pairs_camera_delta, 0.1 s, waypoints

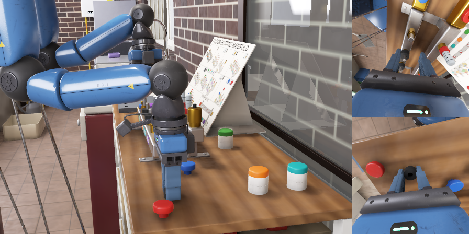R -9 146 819, 2 97 25, -18 -24 95, 33. L -82 -77 1219, 9 100 4, 95 -9 28, 48. Base. Camera 1261, -2 -97 -25

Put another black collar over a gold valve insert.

R: position x=-3 y=-23 z=+6 grip=-33 | L: position x=+9 y=-21 z=+46 rotation rx=-1.7 ry=-12.4 rz=-3.8 grip=+4 | base forward=+0 left=+0 turn_left=+0.0
